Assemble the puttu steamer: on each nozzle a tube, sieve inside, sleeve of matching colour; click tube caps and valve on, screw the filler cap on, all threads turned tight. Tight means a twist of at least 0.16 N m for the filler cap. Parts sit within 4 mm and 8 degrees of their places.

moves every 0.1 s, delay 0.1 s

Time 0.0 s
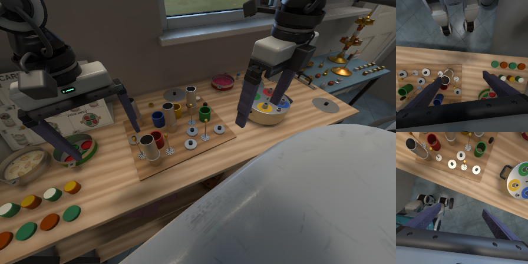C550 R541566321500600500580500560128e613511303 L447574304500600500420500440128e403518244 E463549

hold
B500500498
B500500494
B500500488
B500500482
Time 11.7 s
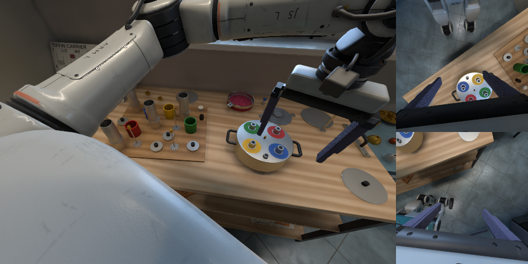C549 R601566217500600500581500441128e604511143 L557575305501600500416501554128e484519328 E536549

L491501538498473496500
L488501546498467495500e468501513
L483501553497462494500e463500513
L477501560496457494500e457502512
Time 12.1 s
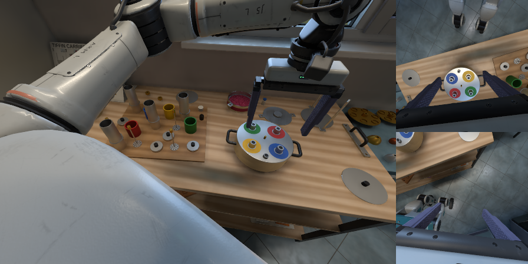C549 R601566217500600500581500441128e604511143 L552575323508600498401509512128e471520334 E536549

L470503564495453493500e452504510
L463504566495450493500
L456504566494449493500
L450506564493448492500
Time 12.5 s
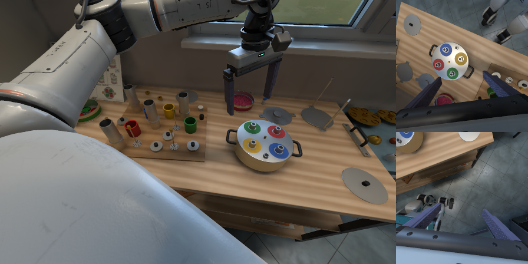C549 R601566217500600500581500441128e604511143 L538576351520598500420516442128e449522337 E536549

L446507560493449492500e447507496
L443507554493451492500e449506492
L442507547494454492500e454506490
L444509540494459493500e459507488
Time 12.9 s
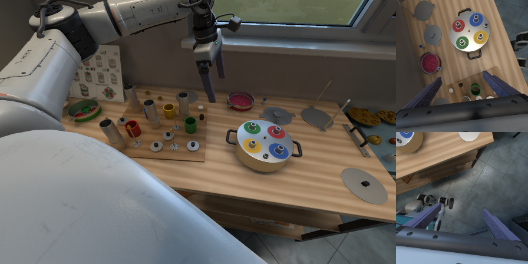C549 R601566217500600500581500441128e604511143 L514580377529595508486513402128e427526334 E536549

L448508533494464493500e464508487
L454507526495469494500e471506488
L462506519497475495500
L473504513498482497500
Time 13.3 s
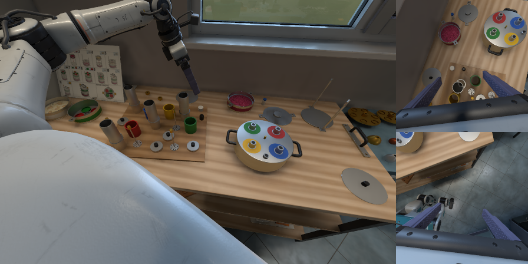C549 R601566217500600500581500441128e604511143 L492583390533593516538503408128e413529329 E536549

L484503507498490498500
L494501503
hold
L500500500500500501500
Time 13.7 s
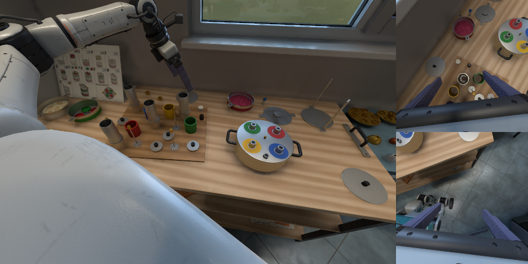C549 R601566217500600500581500441128e604511143 L486584393533593518550499413128e411530328 E536549

hold
L500500500500500500460
L500505500500500500460
L500511499500500500460
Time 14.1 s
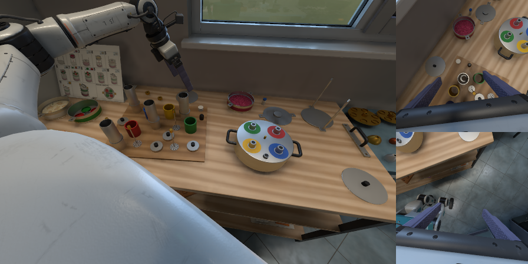C549 R601566217500600500581500441128e604511143 L486584393533593518550500413125e411530328 E536549

L500518499500500500460
L500523500500500500472
L500520500
L500513500
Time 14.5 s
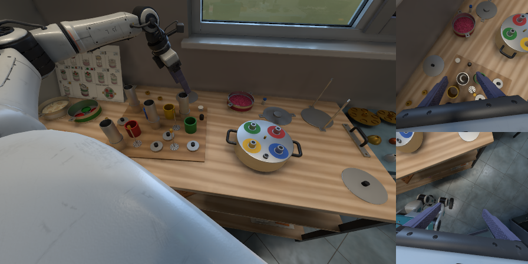C549 R601566217500600500581500441128e604511143 L486592393532593518550500413074e411532328 E536549

L500506500
L500502500
hold
L500500500
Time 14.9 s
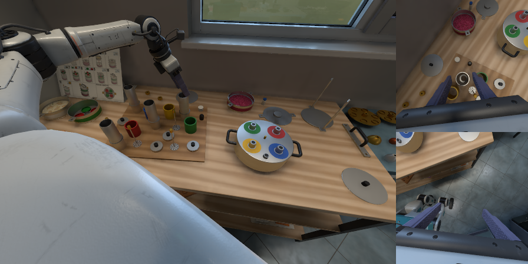C549 R601566217500600500581500441128e604511143 L486595393532593518550500413064e410532328 E536549

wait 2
L500507500
L500514500
L500520500
L500523500501500500500
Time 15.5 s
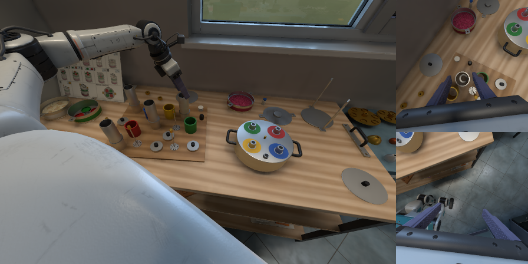C549 R601566217500600500581500441128e604511143 L486600393532593518550500413064e411534328 E536549

L500518500
L500511500
hold
hold
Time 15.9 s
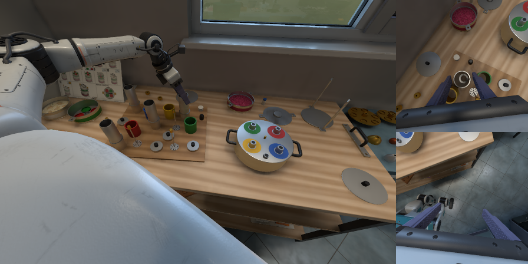C549 R601566217500600500581500441128e604511143 L486606393532593519550500413064e411535328 E536549

L500500500500500500473
hold
hold
hold
hold
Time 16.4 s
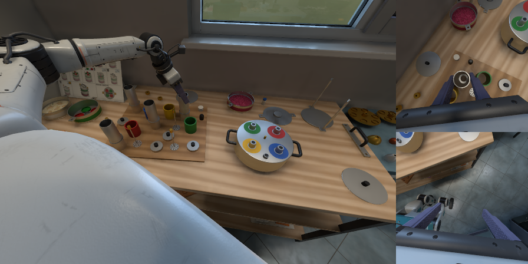C549 R601566217500600500581500441128e604511143 L486606393532593519550501413047e411535328 E536549

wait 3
L500492500
L501482499
L505469497
L510461493e503486501
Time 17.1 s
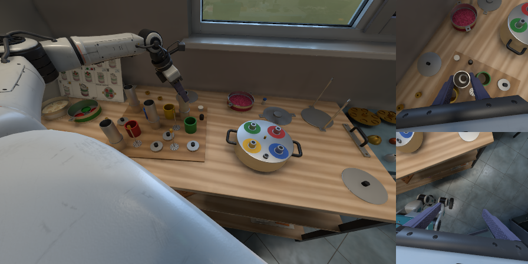C549 R601566217500600500581500441128e604511143 L486601393532593519550500413047e410534328 E536549

L520461487
L529466480
L536473476500501500500
L539479473
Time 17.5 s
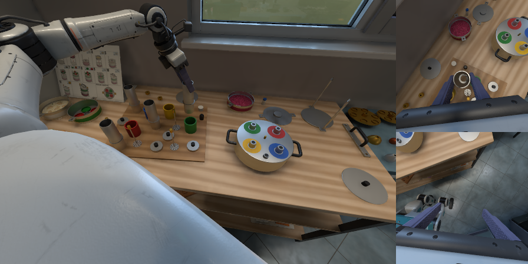C549 R601566217500600500581500441128e604511143 L496584386532593519550501413047e415528330 E536549

L541486472
L542489472
L543491471500501500500
L543493471e528490508
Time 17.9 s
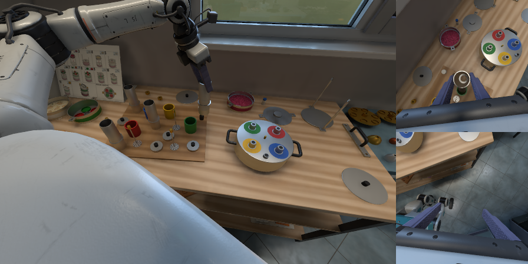C549 R601566217500600500581500441128e604511143 L514578374532593519549501413047e425525334 E536549

L543494471500501499500e530489507
L542495471e533490506
L542496471499501499500e536492505
L543495471e537492503
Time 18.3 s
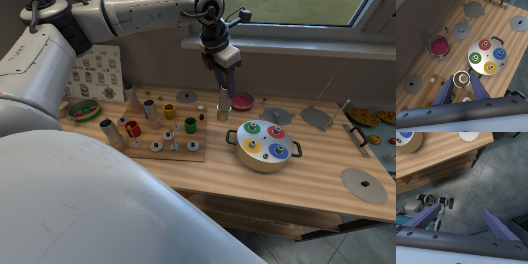C549 R601566217500600500581500441128e604511143 L533576360532593519548501412047e439521336 E536549

L543495470500501500500
L543496471
L543497471500501499500
L542498471500501499500
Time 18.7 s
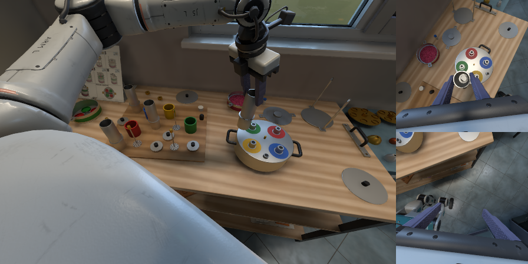C549 R601566217500600500581500441128e604511143 L552574347532593518547500412047e458517336 E536549

L538499474
L533500477
L524500484
L514500490
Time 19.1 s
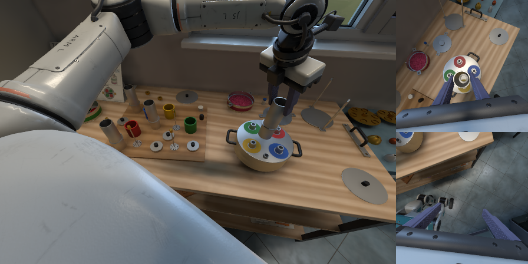C549 R601566217500600500581500441128e604511143 L568575336533593518547500411047e472516332 E536549

L506500496
hold
hold
hold
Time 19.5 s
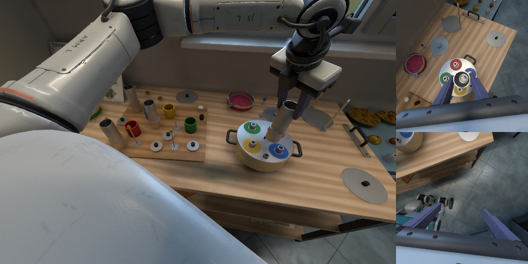C549 R601566217500600500581500441128e604511143 L571575335533593518547500412047e474516332 E536549

hold
L505500496
L511501492
L516503489
L518507488e519498492
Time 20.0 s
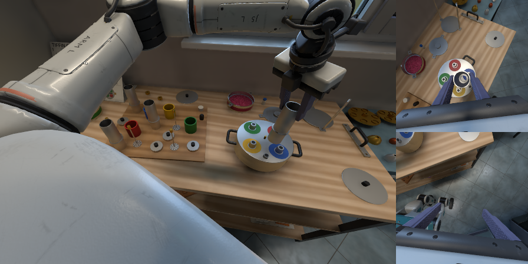C549 R601566217500600500581500441128e604511143 L574575332533593517547500411047e478517330 E536549

L514511491
L508513495
L503513498
L501511500
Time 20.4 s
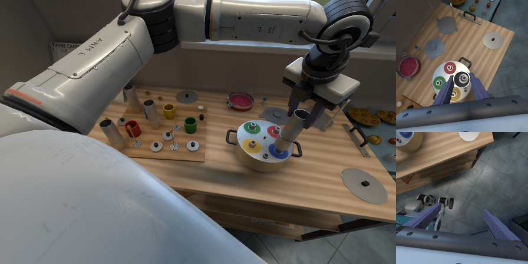C549 R601566217500600500581500441128e604511143 L579580329533593518547500411047e482518329 E536549

L500512500
L499514500
L499511500
L500507500
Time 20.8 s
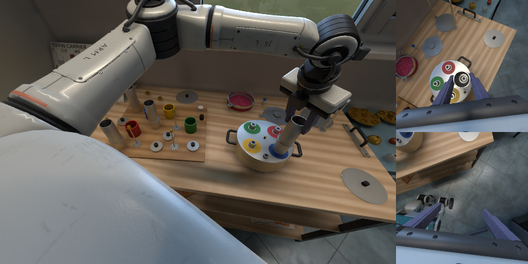C549 R601566217500600500581500441128e604511143 L579586329533593517547500412047e482521329 E536549

L500503500
hold
hold
L500501500500500500513
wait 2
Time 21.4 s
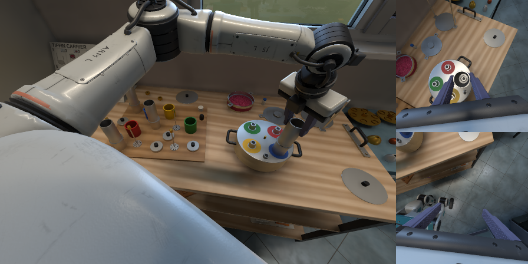C549 R601566217500600500581500441128e604511143 L579587329533593518547500411047e483521329 E536549

hold
hold
L500500500
L500495500
L500486500
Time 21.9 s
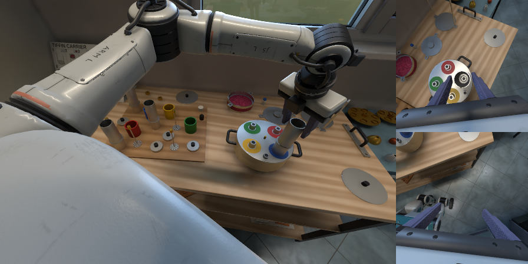C549 R601566217500600500581500441128e604511143 L579587329533593518547500411060e483521329 E536549

L499478501
L498474501
L489477504500499500504
L476484509500498500500
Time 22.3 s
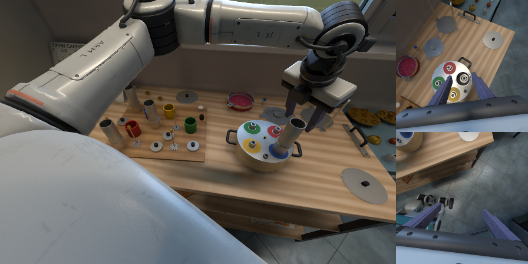C549 R601566217500600500581500441128e604511143 L578578329534593518547500412060e480516329 E536549

L463492515500498500500
L454496518500497500500
L449499519499497501500
L448502520499497501500
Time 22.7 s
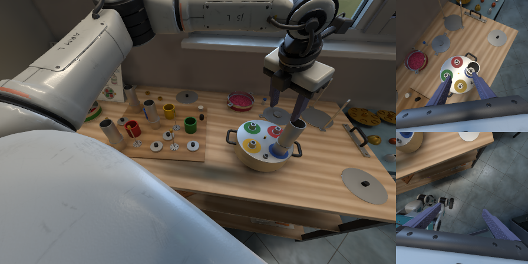C549 R601566217500600500581500441128e604511143 L561574336533592519550500413064e462516335 E536549

L448503520500496501500
L448503520500496501500e450504501
L448503520500496501500e450504497
L448504520500496501500e450507494
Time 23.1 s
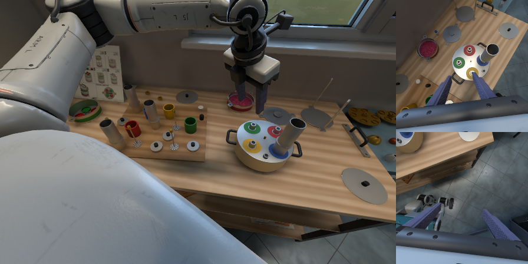C549 R601566217500600500581500441128e604511143 L541575344532593521554500416064e444518336 E536549

L448505519500497501500e452509491
L449505520500497500500
L449505520499496500500
L448506519499496501500
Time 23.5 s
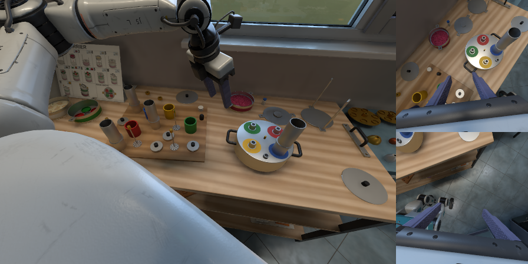C549 R601566217500600500581500441128e604511143 L515577354531592523559500419064e417523330 E536549

L448506519500496501500
L449506520500496501500
L449506520500497501500
L449506520500497501500
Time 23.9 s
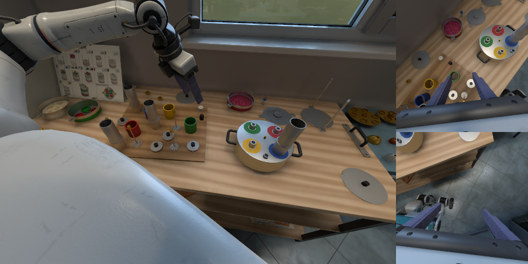C549 R601566217500600500581500441128e604511143 L492580363529593524564500423064e401530321 E536549

L448506520500496500500
L448506520500496500500
L449508519500496501500
L450512519500496501500
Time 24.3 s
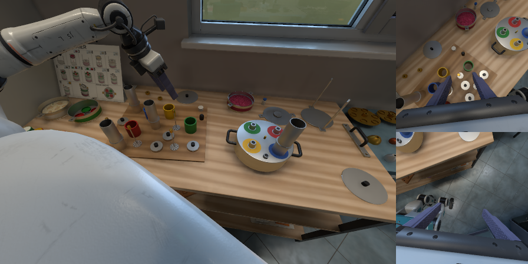C549 R601566217500600500581500441128e604511143 L469583372528593525568499426064e390535310 E536549

L455516518500497500500
L463521514500498500500
L475522509501498501500
L489518505
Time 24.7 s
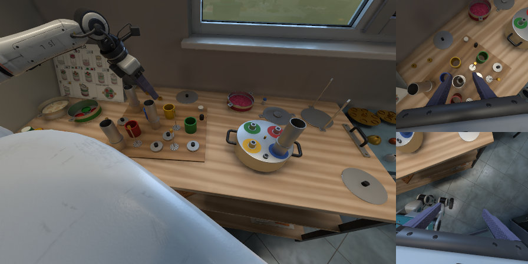C549 R601566217500600500581500441128e604511143 L452589378527593526570499429064e385537305 E536549

L497512502e500504499
hold
hold
hold
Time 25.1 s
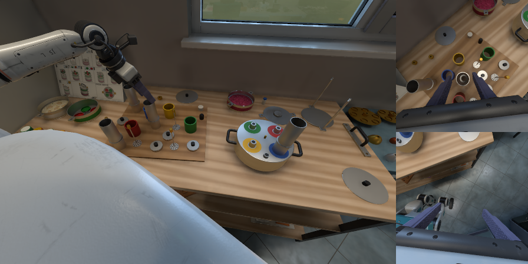C549 R601565217500600500581500441128e604510143 L449594380526593527571500430064e384537303 E536549

hold
hold
L501507499
L501515499
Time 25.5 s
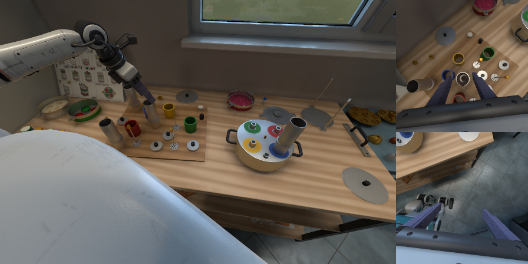C549 R601565217500600500580500441128e604510143 L450595379526593527571500430064e384537303 E536549

L500521500499500500500
L500522500
L500517500
L500510500
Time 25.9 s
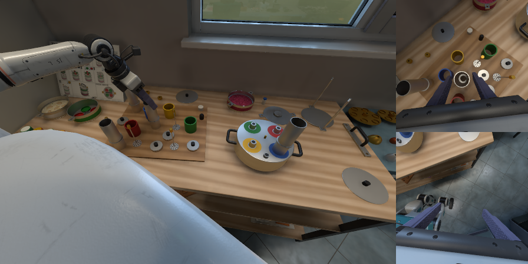C549 R601565217500600500581500441128e604510143 L450603379526593526571500430064e385537304 E536549

L500505500
hold
hold
L500499500500500500473
hold
